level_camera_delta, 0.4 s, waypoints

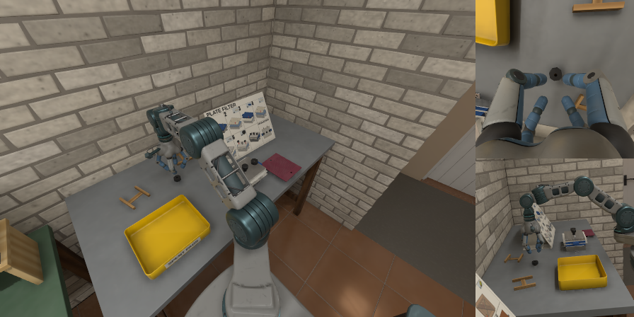R -298 608 634, 0 100 0, -21 0 98, 47, tips 0 -33 158, 33 0 157, 0 33 157, -34 0 158. Base. Camera 705, 0 66 75, 100 0 0

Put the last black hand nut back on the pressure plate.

R496528498501481501499i499500500m500499500r500500500 B500500500
